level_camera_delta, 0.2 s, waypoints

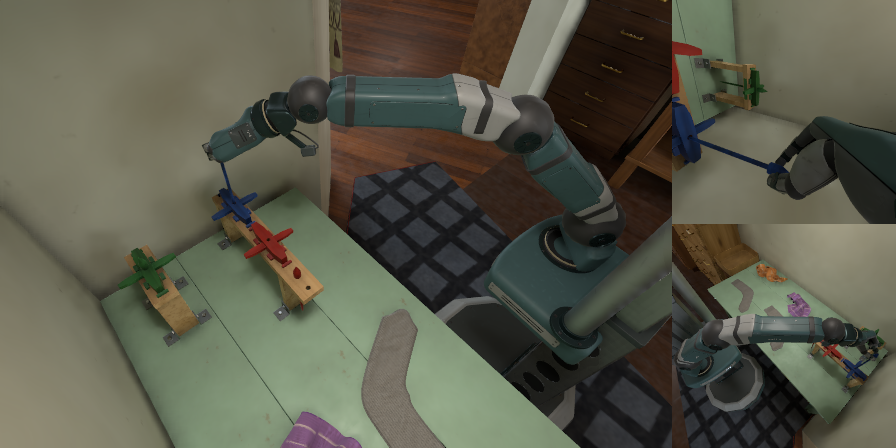R -235 492 584, -57 57 58, -71 0 -70, 5, tips 15 31 124, 16 57 126, 6 45 63. Base. Camera 854, 0 78 62, 100 0 0

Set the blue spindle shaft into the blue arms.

R500506501500501499495t501511497i502489496m500500500
